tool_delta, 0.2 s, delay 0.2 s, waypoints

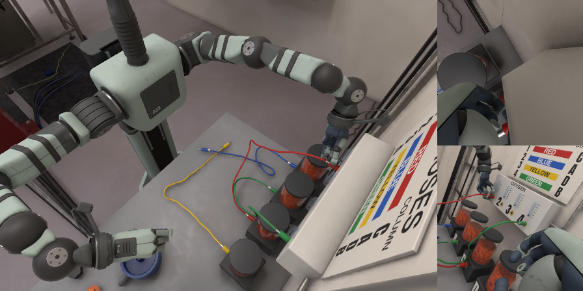R -146 576 149, 33 85 40, 94 -33 -7, 13, tips 14 21 90, 14 58 91, 5 37 62, -8 34 55. L 288 591 315, -28 41 -86, -21 -91 -37, 2, tips 12 -28 90, 15 -48 92, 6 -38 53, -8 -36 47. Base. Camera 861, -2 83 55, 100 3 0

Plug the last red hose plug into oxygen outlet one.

R499501502500500500501t500500500i500500500m500500500r500500500 L506500502501500502498t505484492i503516488m500500500r500501500 B500500500
